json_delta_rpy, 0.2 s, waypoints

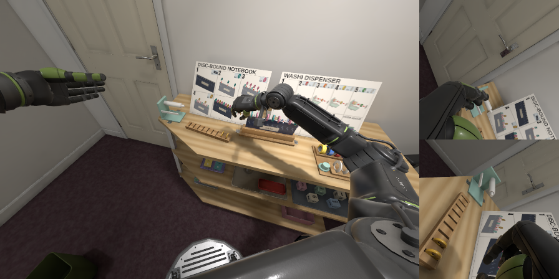R 575 -274 145, 38 -14 -92, 67 73 16, 5, tips 15 33 124, 16 61 126, 6 44 73, -10 40 66, -22 40 59. L 522 172 389, 39 -90 -20, -83 -44 35, 96, tips 15 12 123, 21 -106 124, 4 -106 125, -13 -107 122, -28 -104 102. Base. Camera 100 -19 545, 67 -17 -73, -24 -97 0

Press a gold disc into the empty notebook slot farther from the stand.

{"right": {"position": {"x": -2.2, "y": 30.2, "z": -42.6}, "rotation": {"roll": -1.8, "pitch": -1.3, "yaw": -0.9}, "thumb": {"thumb_x": -0.3, "thumb_y": 0.3, "thumb_z": 0.0}, "index": {"index_x": -0.1, "index_y": -0.5, "index_z": 0.0}, "middle": {"middle_x": 0.0, "middle_y": 0.0, "middle_z": 1.3}, "ring": {"ring_x": 0.0, "ring_y": -0.1, "ring_z": -0.3}, "little": {"little_x": 1.0, "little_y": -1.0, "little_z": 1.0}}, "left": {"position": {"x": 0.0, "y": -0.2, "z": 0.1}, "rotation": {"roll": 0.0, "pitch": -0.1, "yaw": 0.0}}, "base": {"forward": 0.0, "left": -0.3, "turn_left": 0.0}}
